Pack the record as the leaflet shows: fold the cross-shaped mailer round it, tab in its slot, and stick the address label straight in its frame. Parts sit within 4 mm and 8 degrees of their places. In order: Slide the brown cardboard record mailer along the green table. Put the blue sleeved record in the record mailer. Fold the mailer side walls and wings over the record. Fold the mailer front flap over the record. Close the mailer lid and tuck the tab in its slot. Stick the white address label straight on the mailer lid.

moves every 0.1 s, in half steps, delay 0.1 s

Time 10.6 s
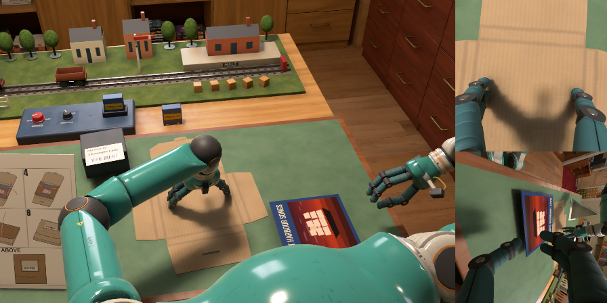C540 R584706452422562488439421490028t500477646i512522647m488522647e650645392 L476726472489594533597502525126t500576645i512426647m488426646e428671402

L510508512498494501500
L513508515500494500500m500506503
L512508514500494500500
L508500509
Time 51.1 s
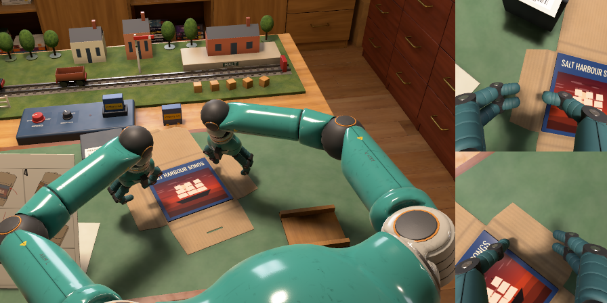C540 R496722499515594531592499460069t500456645i512543646m488543647e556660451 L438716467485594531581494559031t500524630i512476631m488477631e404667387

R504524499
R500514500500500500500
hold
hold
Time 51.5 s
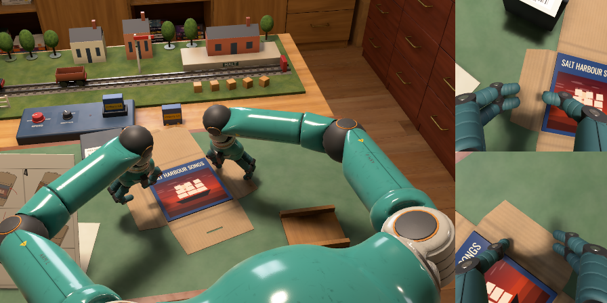C540 R498724498516594531591498459069t500456645i512543646m488543646e557661451 L438716467485594531581494559031t500524630i512476631m488477631e404667387

hold
R503512495501502502500 L500500500
R507512489m500500502
R512512477500506503500m500502502
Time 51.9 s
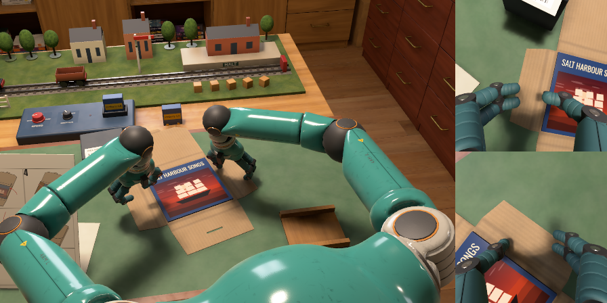C540 R498724498517594531591498458068t500456645i512543646m488541646e557661451 L438717467485594531581494559031t500524630i512476631m488477631e404667387

R519512466500508503500
R525512461498510501500m500507502
R529514457498514501500m500509502
R530514454498514501500m500511501
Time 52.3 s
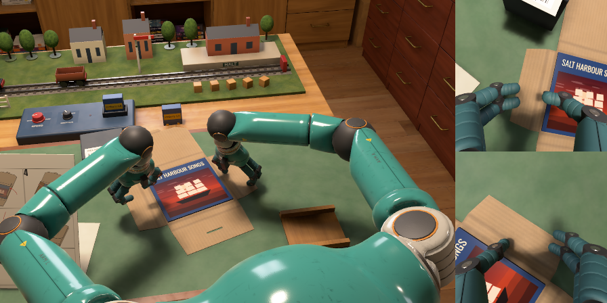C540 R502724491518594529588498452066t500456645i512543646m488536646e562662451 L438717467485594531581494559031t500524630i512476631m488477631e404667387

R530514454500512500500m500513501
R528514458500512500500m500515501
R523510465498510501500m500510501
R518510475498508501500m500509501
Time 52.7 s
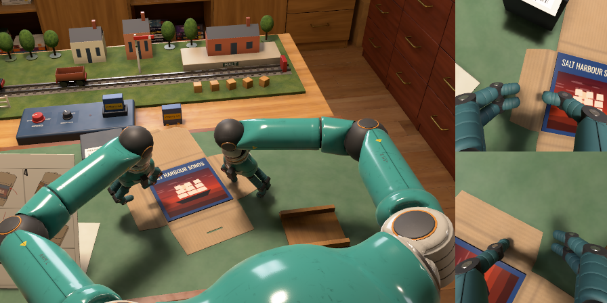C540 R508724482521594528583498444069t500456645i512543646m488542646e568662452 L438717467485594531581494559031t500524630i512476631m488477631e404667387

R510510484m500508501
R505510491
hold
hold
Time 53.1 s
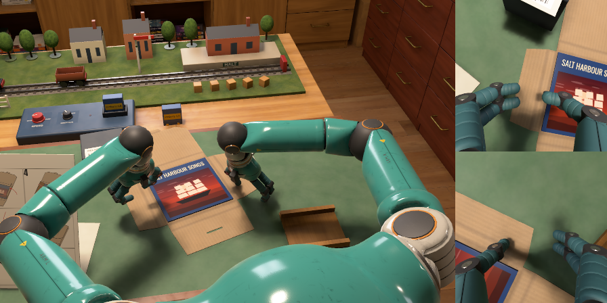C540 R509724479521594527582498442070t500456645i512543646m488543647e571663452 L438717467485594531581494559031t500524630i512476631m488477631e404667387

R502488496t500496500i500504500m500511500
R498468491501494502500t500487500i500513500m500521499
R483468483501478502500t500479500i500521500m500520498
R470484470500464500500t500475500i500523500m500520499
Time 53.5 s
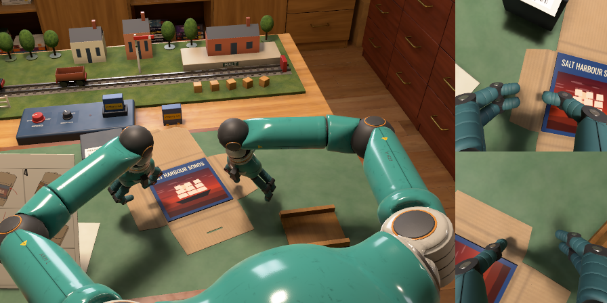C540 R509720478520594528584498446088t500449646i512550647m488558647e572661452 L438716467485594531581494559031t500524630i512476631m488477631e404667387

R464494463500454500500t500480500i500520500m500513500
R461498460500450500500
R460500458500450500500
R460498458500450500500
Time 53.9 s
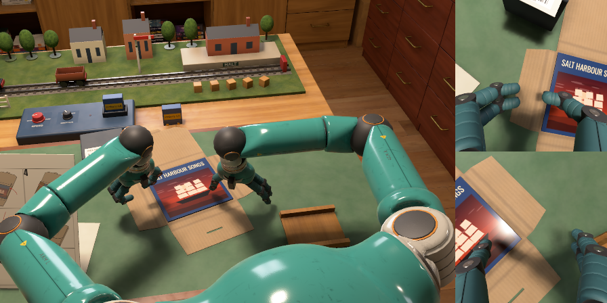C540 R501719470509594533597498478126t500425646i512574647m488574646e570659452 L438716467485594531581494559031t500524630i512476631m488477631e404667387

R460498458500450500500
R462500458500452500500
R462500458498452501500
R461500460498452501500
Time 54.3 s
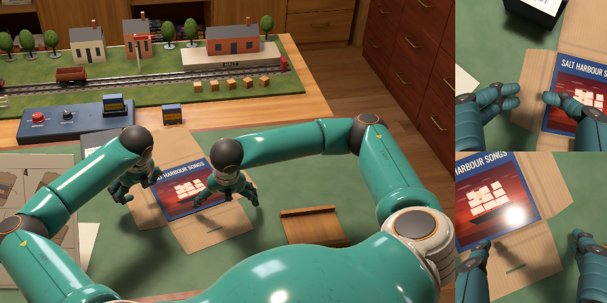C540 R492718460497594535599498515126t500425646i512574647m488574647e568659452 L438716467485594531581494559031t500524630i512476631m488477631e404667387

R465506464500458500500
R471516469500468500500
R481526477500484500500
R487532485
